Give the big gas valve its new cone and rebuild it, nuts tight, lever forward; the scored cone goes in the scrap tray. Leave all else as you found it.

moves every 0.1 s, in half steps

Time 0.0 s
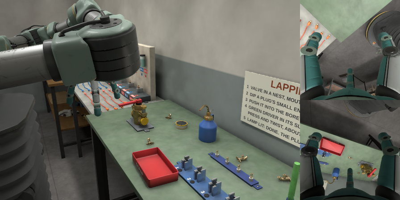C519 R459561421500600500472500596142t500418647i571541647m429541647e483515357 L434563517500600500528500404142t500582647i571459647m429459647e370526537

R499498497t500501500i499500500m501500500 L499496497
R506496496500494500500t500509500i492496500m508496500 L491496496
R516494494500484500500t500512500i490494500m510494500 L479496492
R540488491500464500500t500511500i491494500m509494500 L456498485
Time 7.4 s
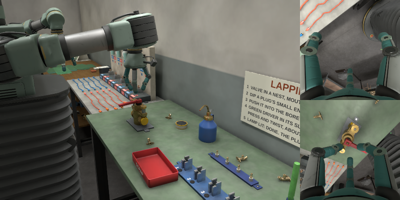C519 R485576504500600500410500456041t500471646i525514646m475515646e493513434 L386563571500600500543500410142t500582647i571459647m429459647e321524588

R498562499
R500562500
R498552499
R499534497
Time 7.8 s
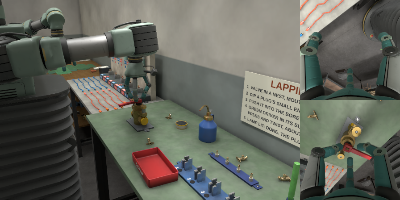C519 R485586504500600500410500456041t500471646i525514646m475515646e493520435 L386563571500600500543500410142t500582647i571459647m429459647e321524588

hold
hold
hold
hold
Rt500503500i497498500m503498500
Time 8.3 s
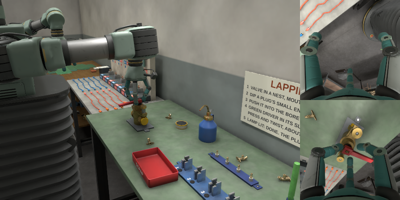C519 R485588504500600500410500456041t500471646i525514646m475515646e494521435 L386563571500600500543500410142t500582647i571459647m429459647e321524588

Rt500504500i496498500
Rt500504500m504498500
Rt500504500i496498500m504498500
Rt500499500i496498500m504498500
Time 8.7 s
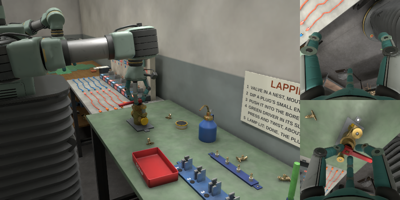C519 R485588504500600500410500456032t500475647i520512646m480512646e494521435 L386563571500600500543500410142t500582647i571459647m429459647e321524588

Ri496498500m504498500
Ri496498500m504498500
Ri496498500m504497500
Ri496498500m504497500
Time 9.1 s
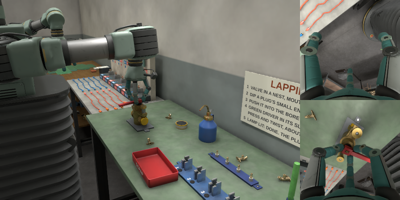C519 R485588504500600500410500456027t500473647i516510646m484510646e494521435 L386563571500600500543500410142t500582647i571459647m429459647e321524588

Ri496497500m504497500
Ri496497500m499500500
Rt500501500i499499499m502499499
Rt500510497i489494494m512493494
Rt500516494i481489488m521488488
R500496500t500516493i481489487m521488487
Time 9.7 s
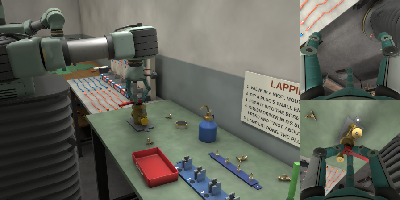C519 R485588504500600500410500456020t500475646i512508646m486508646e494521435 L386563572500600500543500410142t500582647i571459647m429459647e321524588

R499482497i482488488
R499466497m519488488
R499442497503508499500t500516493i482488487m520487487
R497426496503518499500t500518492i479487485m523486485
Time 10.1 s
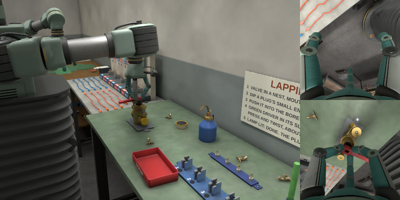C519 R485584504500600500409500458020t500475646i512507646m487508646e493519435 L386563572500600500543500410142t500582647i571459647m429459647e321524588

R492434485503532499500t500520490i476485482m525485482
R484456468500542500500t500521490m526484481
R476504444500552500500
R466536423500560500500m525484481
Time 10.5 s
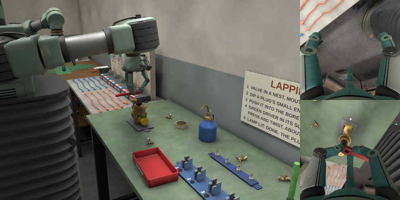C519 R483579500500600501402501479019t500475646i512507646m487508646e494515431 L386563572500600500543500410142t500582647i571459647m429459647e321524588

R456566403499568502500
R449578390499576502500t500519491i478486485m522486484e520584418
R451586396499578502500t500520490i477486483m524485482
R457592410500578500500t500521490i476485482m525484482
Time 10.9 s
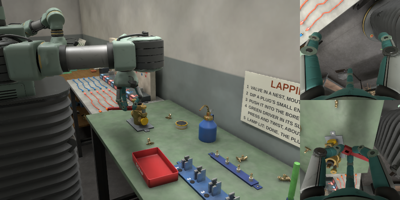C519 R475591484500600500402500518019t500475646i512507646m487508646e497527419 L386563571500600500543500410142t500582647i571459647m429459647e321524588

R471600437500574500500
R482606460500568500500
R490600480499554502500t500519491i479486485m522486484
R494584490499538502500t500515493i483489489m517488488
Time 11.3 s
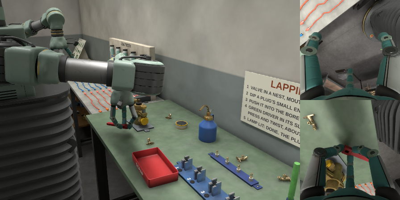C519 R472605478500600500412500548019t500475646i512507646m487508646e497541412 L386563571500600500543500410142t500582647i571459647m429459647e321525589

R497562496
R499544497500510500500
R499526497
hold
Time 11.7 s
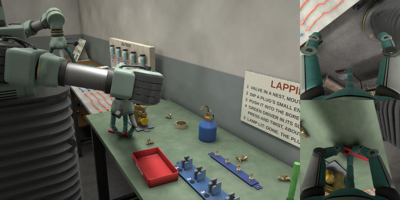C519 R472614478500600500417500556020t500475646i512507646m487508646e496548412 L386563571500600500543500410142t500582647i571459647m429459647e321525589

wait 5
R500498500
hold
hold
R501498498
hold
hold
Rt500508497i491494495m509494495
R499494497t500499500i499500500m501500500
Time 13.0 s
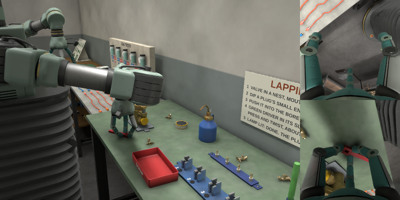C519 R472615478500600500417500556020t500474646i512507646m487508646e496548412 L386563571500600500543500410142t500582647i571459647m429459647e321525589

R499482497501502498500t500499500i501501500m499501500
R498466499501506498500t500498500i502501500m498501500
R500434500501526498500t500497500i503502500m497502500
R502406501500548500500t500494500i509505500m491505500
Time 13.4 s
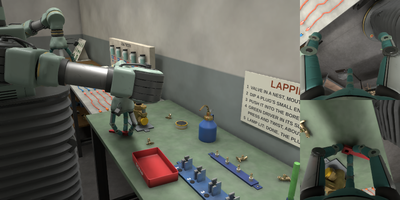C519 R472611478500600500419500559026t500471646i515508646m484509646e496546412 L386563571500600500543500410142t500582647i571459647m429459647e321525589

R514386511500568500500i510506500m490505500
R531378524500580500500t500499500i508505500
R550378542500586500500t500503500m496502500
R566380557500590500500
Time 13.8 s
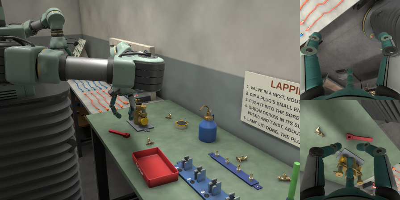C519 R476593481501600500448500585043t500468646i524514646m475514646e497538414 L386563571500600500543500410142t500582647i571459647m429459647e321525589

R574386563500588500500
R572396562502584501500
R563418553502576501500
R549448542502568501500
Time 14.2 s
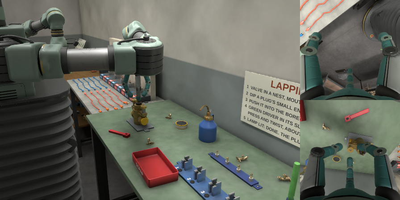C519 R487578490500600500486500599042t500470646i525514646m475514646e497528422 L386563572500600500543500410142t500582647i571459647m429459647e321525589

R532494527500558500500
R518532513501548498500
R507554504501532498500
R503552499
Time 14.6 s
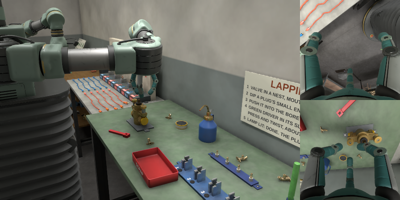C519 R492579494500600500520500598042t500470646i525514646m475514646e496531425 L386563571500600500543500410142t500582647i571459647m429459647e321525589

R499536497
R499518497500502500500
hold
hold
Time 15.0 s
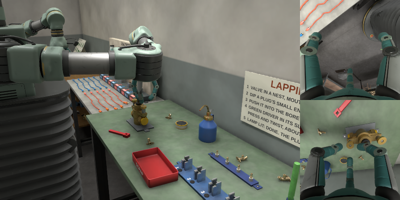C519 R492583494500600500523500597042t500470646i525514646m475514646e496534425 L386563571500600500543500410142t500582647i571459647m429459647e321525589

hold
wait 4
R497508496t500504500i496498500m504498500
R496518498
R496532498t500504500m504498500
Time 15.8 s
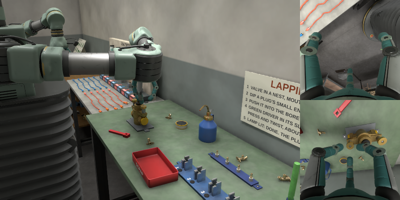C519 R492584494500600500523500597037t500473646i523513646m477513646e496535425 L386563571500600500543500410142t500582647i571459647m429459647e321525589

R496540498t500501500
R497538496t500508497i489494495m511494495
R497532496t500503499i496498499m504498499
R499520497t500510496i488493494m512493494
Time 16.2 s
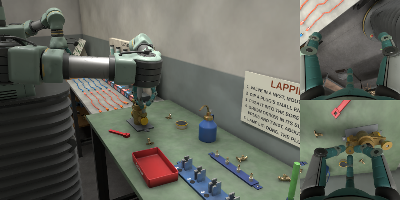C519 R492591494500600500523500597022t500479645i515509644m484509644e496539425 L386563571500600500543500410142t500582647i571459647m429459647e321525589

R499510497t500500501i500500501m500500501
Rt500500501i498499500m502499500
Rt500495503i506504504m494504504
Ri507504503m494504503
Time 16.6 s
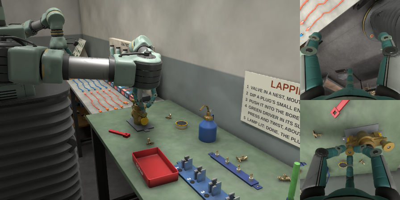C519 R492592495500600500523500597023t500479646i516510645m483509645e495540425 L386563571500600500543500410142t500582647i571459647m429459647e321525589

Ri507503503m494504503
Rt500504500i497498500m503498500
Rt500506500m505497500
R498498499500494500500i494497499m506497499
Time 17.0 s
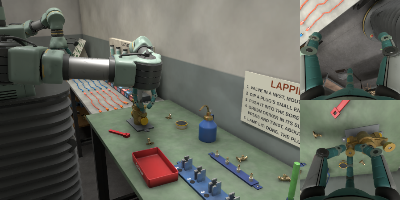C519 R492592494500600500523500597025t500480647i518510647m482510647e495540424 L386563571500600500543500410142t500582647i571459647m429459647e321525589

R498498499500478500500t500505500i495497500m506497500
R499498497500456500500t500501500i496497500m501499500
R499498497500416500500t500504498i496498498m506497497
R499498497500380500500t500510494i489494493m513493492
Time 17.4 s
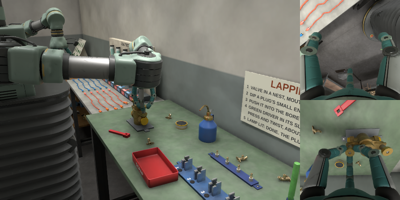C519 R492592494500600500503500600020t500482647i515509647m483509647e496539424 L386563571500600500543500410142t500582647i571459647m429459647e321525589

R499498497500352500500t500514493i485491490m518491489
R499496497500340500500t500514493i484490490m518491489
R499496497500336500500t500515493i483490490m519490489
R499494497500334500500
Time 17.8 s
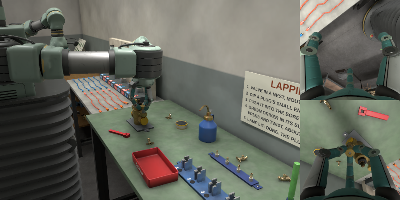C519 R492592494500600500438500579018t500483646i515508646m485509646e496532424 L386563571500600500543500410142t500582647i571459647m429459647e321525589

R499496497500334500500
R498496499500334500500
R498494499500334500500
R496496498500334500500t500512494i485492492m516491492
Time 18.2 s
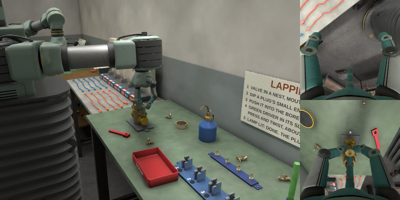C519 R492592494500600500400500491018t500483646i515508646m485509646e496526424 L386563571500600500543500410142t500582647i571459647m429459647e321525589

R496496498500334500500t500511495i487493493m513492493
R497496496500334500500t500513494i485492492m515491492
R497496496499334502500t500514493i483491490m517490490
R497496496499334502500t500515492i482490489m518490489
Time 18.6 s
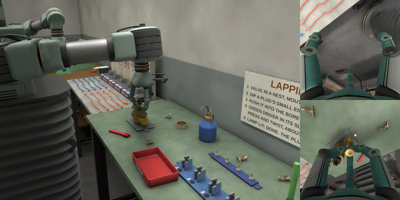C519 R492592495500600500444500417018t500483646i515508646m485508646e496521425 L386563571500600500543500410142t500582647i571459647m429459647e321525589

R497496496499334502500
R497496496500334500500m517489490
R497494496500334500500
R497494496500334500500
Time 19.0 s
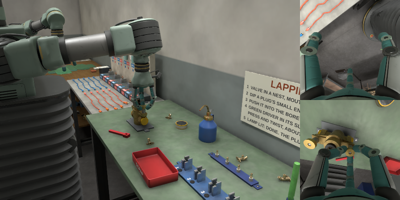C519 R492592495500600500529500404018t500484646i515508646m486509646e495516426 L386563572500600500543500410142t500582647i571459647m429459647e321525588

R499496497500334500500
R499496497500334500500
R499494497500334500500
R499494497500334500500
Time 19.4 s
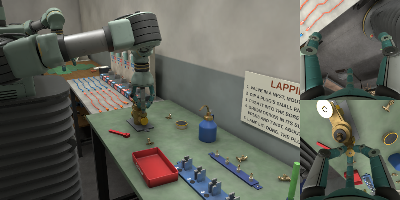C519 R492592495500600500593500462018t500484646i515508646m485509646e494512427 L386563571500600500543500410142t500582647i571459647m429459647e321525589

R499494497500334500500
R499496497500342500500
R499496497500382500500
R499496497500430500500
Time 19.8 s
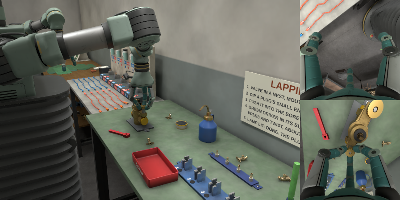C519 R492592495500600500590500543018t500484646i515508646m485509646e494510428 L386563571500600500543500410142t500582647i571459647m429459647e321525589

hold
Rt500510496i487494493m512492493
hold
hold
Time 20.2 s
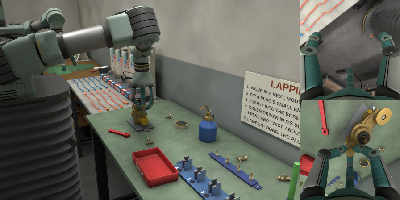C519 R492592495500600500584500555018t500483646i515509646m485509646e494509428 L386563571500600500543500410142t500582647i571459647m429459647e321525589

R499494497500502500500t500508497i490495495m510494495
R499492497500508500500t500503499i497498499m503498499
R499490497500528500500t500499500i501500500m499500500
R499486497500552500500t500498500i502501500m498501500
R499484497500590500500t500497499i502502499m498501499
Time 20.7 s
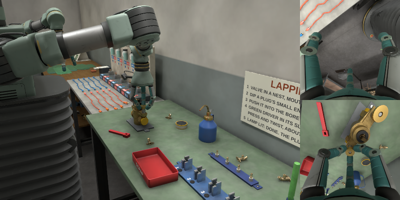C519 R492591495500600500589500545022t500481647i517509647m483510647e494509428 L386563571500600500543500410142t500582647i571459647m429459647e321525589

R499486497500624500500
R499492497500648500500i501501500
R499496497500660500500t500499500
R499498497500664500500i501500501e507526495
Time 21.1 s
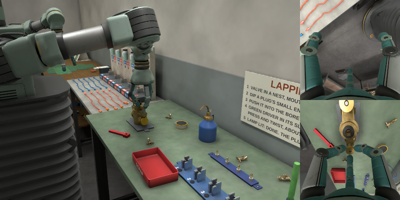C519 R492590495500600499597500476026t500479646i518511646m482510646e494510427 L386563571500600500543500410142t500582647i571459647m429459647e321525589

R499498497501664498500
R499498497501664498500
R499498497501664498500t500499501
R497498496500666500500
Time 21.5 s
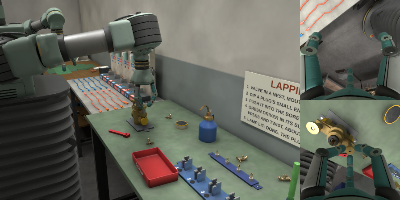C519 R492590495500600500544500410027t500479646i519511647m482510646e495514426 L386563571500600500543500410142t500582647i571459647m429459647e321524588

R499496497500666500500
R499498497500666500500
R499498497501664498500
R499498497501664498500
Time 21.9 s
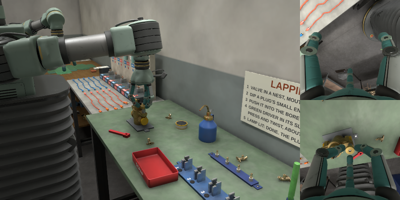C519 R492590495500600500458500409027t500478647i519511647m482510646e496518425 L386563571500600500543500410142t500582647i571459647m429459647e321524588

R499498497501664498500
R499496497500666500500
R499498497500666500500
R499498497500666500500e503544499
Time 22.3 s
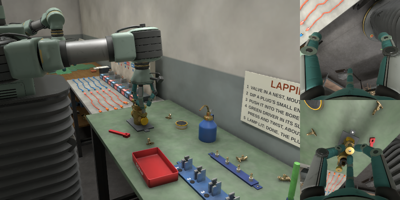C519 R492590494500600500407500464027t500478647i519511647m482510646e496522425 L386563571500600500543500410142t500582647i571459647m429459647e321524588

R498498499501664498500
R498498499500664500500
R499498497501664498500
R499500497500666500500
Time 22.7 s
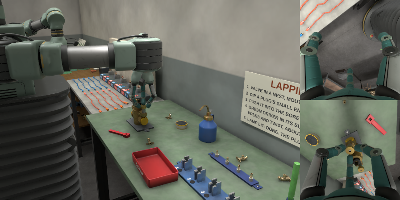C519 R492590495500600500419500558027t500478647i519511647m482510646e496529424 L386563571500600500543500410142t500582647i571459647m429459647e321524588

R499504497501666498500
R499508497500666500500
R499510497500656500500
R499508497500616500500
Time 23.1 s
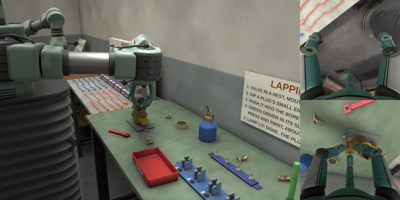C519 R492591494500600499493501600027t500478647i519511647m482510646e496536424 L386563571500600500543500410142t500582647i571459647m429459647e321524588

hold
hold
hold
hold
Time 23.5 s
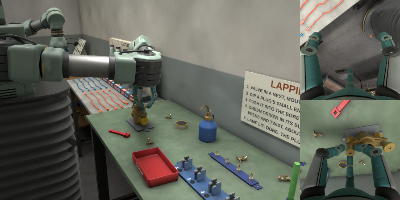C519 R492592494500600499522501598027t500478647i519511647m482510646e496538425 L386563571500600500543500410142t500582647i571459647m429459647e321524588

hold
Rt500505500i496498500m503499501
R498498499500496500500t500506500i495497500m503498501
R499498497502480501500t500506500i495497500m504498500
R499498497502456501500t500502499i499499499m501499499
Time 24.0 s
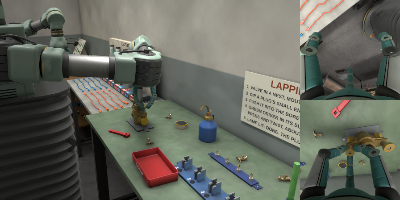C519 R492592495500600499520501598021t500482648i516509647m483509647e496538425 L386563571500600500543500410142t500582647i571459647m429459647e321524588

R499498497500416500500t500507497i492496496m508495496
R499498497501380498500t500513493i485491491m516492491
R498496499500352500500t500516491i481488488m520489488
R499496497500340500500
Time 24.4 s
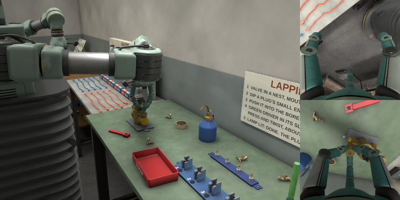C519 R492592494500600500467500594018t500484646i514509646m484508646e496534424 L386563571500600500543500410142t500582647i571459647m429459647e321524588

R498496499500336500500m519490489
R498496499500334500500t500515493
R498496499500334500500
R498496499500334500500
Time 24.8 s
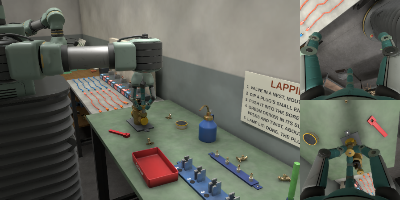C519 R492592494500600500411500545018t500483646i514508646m485508646e496527424 L386563571500600500543500410142t500582647i571459647m429459647e321524588

R499496497500334500500
R499494497500334500500
R497496496500334500500
R497496496499334502500
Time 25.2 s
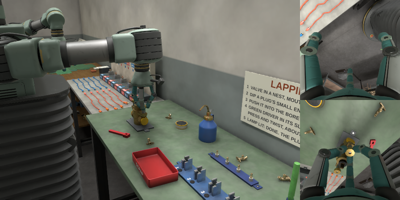C519 R492592495501600500414500449018t500483646i515508646m485508646e496522425 L386563571500600500543500410142t500582647i571459647m429459647e320524588

R497496496499334502500
R497496496499334502500
R497496496500334500500
R497494496500334500500i482489489m518491490
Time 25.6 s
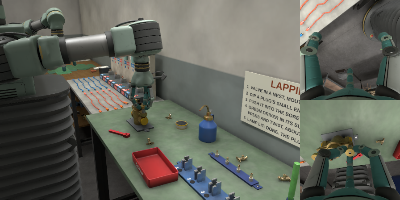C519 R492592495500600500485500401018t500483646i515508646m485508646e495517426 L386563572500600500543500410142t500582647i571459647m429459647e320524588

R497494496500334500500
R499496497500334500500
R499496497500334500500
R499496497500334500500
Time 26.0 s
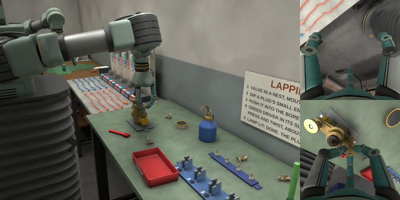C519 R492592495500600500567500426018t500483646i515508646m485509646e495513427 L386563572500600500543500410142t500582647i571459647m429459647e320524588

R499496497499334502500
R499496497499334502500
R499494497500332500500
R499496497500340500500
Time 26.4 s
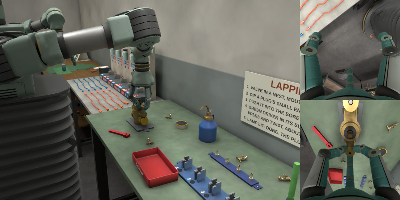C519 R492592495500600500600500505017t500484646i515508646m485509646e494510428 L386563572500600500543500410142t500582647i571459647m429459647e320524588

R499496497500382500500
R499496497500432500500
hold
hold
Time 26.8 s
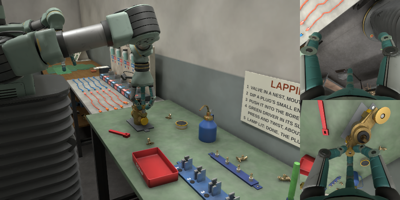C519 R492592495500600500585500553018t500484646i515508646m485509646e494509428 L386563572500600500543500410142t500582647i571459647m429459647e321524588

hold
hold
R499494497t500511495i487491493m514493493
R499492497500506500500t500504498i495497498m505497498
R499488497500526500500t500499500i501500500m499500500
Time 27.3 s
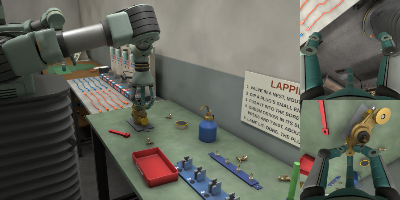C519 R492592495500600500584500554019t500483647i515509647m485509646e494508428 L386563571500600500543500410142t500582647i571459647m429459647e321524588

R499486497500552500500t500498500i501501500m498501500
R499484497500592500500t500497499i502501499m498501499
R499486497500626500500m498501499
R499492497500648500500t500499500e505520494
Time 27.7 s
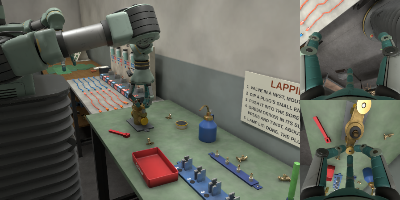C519 R492590495500600500600500508025t500479646i517510646m482510646e494508428 L386563571500600500543500410142t500582647i571459647m429459647e321524588

R499496497501658498500t500499500i501501500
R499498497501662498500m500500501
R497498496500664500500i501501501m500500501
R497498496500666500500t500499501
